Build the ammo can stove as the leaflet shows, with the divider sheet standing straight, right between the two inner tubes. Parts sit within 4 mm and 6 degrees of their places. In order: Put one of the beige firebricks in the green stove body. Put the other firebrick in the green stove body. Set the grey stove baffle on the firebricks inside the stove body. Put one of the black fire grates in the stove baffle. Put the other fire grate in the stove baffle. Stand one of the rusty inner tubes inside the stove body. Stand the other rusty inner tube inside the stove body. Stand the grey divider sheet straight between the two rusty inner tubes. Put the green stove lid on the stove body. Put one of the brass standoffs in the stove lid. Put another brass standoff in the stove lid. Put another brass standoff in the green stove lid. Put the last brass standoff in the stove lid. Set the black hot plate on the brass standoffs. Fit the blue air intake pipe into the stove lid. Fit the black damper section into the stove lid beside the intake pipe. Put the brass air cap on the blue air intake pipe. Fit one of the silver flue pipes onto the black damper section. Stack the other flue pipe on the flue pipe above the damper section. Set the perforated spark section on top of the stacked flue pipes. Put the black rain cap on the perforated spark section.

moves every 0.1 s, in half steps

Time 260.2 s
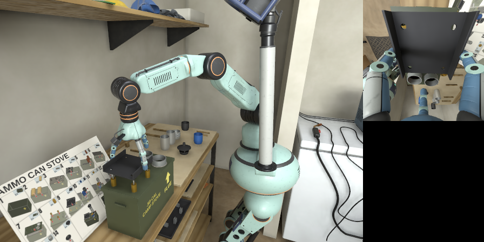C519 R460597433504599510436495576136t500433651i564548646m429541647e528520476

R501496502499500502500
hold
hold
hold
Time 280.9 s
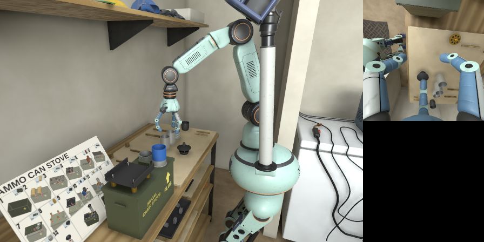C519 R488597506500600500431500573077t500453647i540523646m459523647e562489514

R515524604502512499500
R515524604502512499500
R513524605502512499500
R513524605502512499500
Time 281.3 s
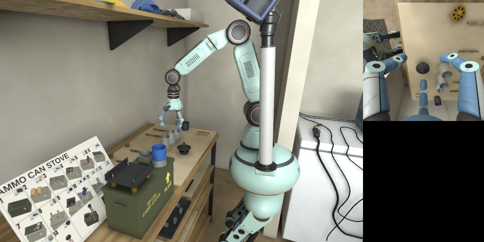C519 R491602529501600500438501579077t500453647i540523646m459523647e562489519

R513526605502512501500
R515526604502512501500
R514524602502512499500
R512524603502512499500
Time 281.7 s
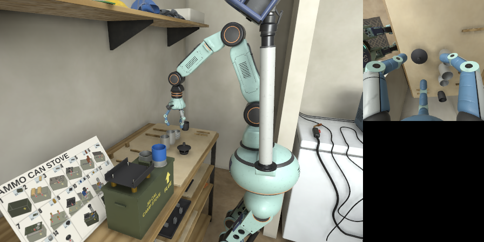C519 R494608552500600500446500584077t500453647i540523646m459523647e559491526

R512524603502510499500
R513526605502512499500
R513524605502512499500
R513524605502512499500
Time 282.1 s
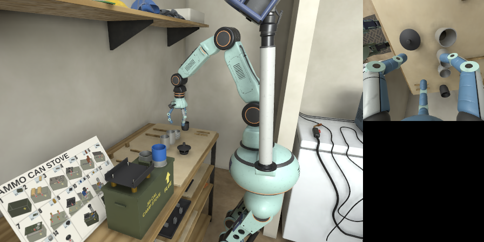C519 R498613575500600499454501589077t500453647i540523646m459523647e554495535

R512524603502512501500
R512526603502510501500
R513526605502510499500
R512524603502512499500
